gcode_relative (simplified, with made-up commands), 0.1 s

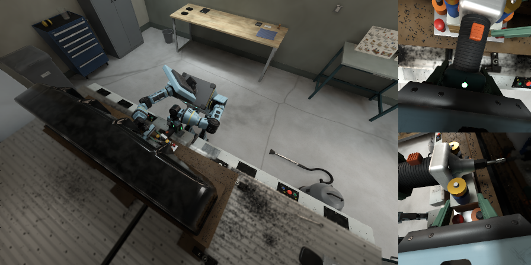R 618 -50 309, 1 78 -62, 100 -1 0, 56. L 495 23 342, 31 -4 -95, -13 -99 0, 70. Base. Camera 936 524 1383, -44 -24 -87, -49 87 1

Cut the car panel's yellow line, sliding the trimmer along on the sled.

T1 G91 G1 X0.7 Y-4.4 Z0.0 A0.0 B0.0 C0.0 S16.0
T2 G91 G1 X-0.2 Y-3.9 Z0.1 A0.0 B0.0 C0.0 S60.0
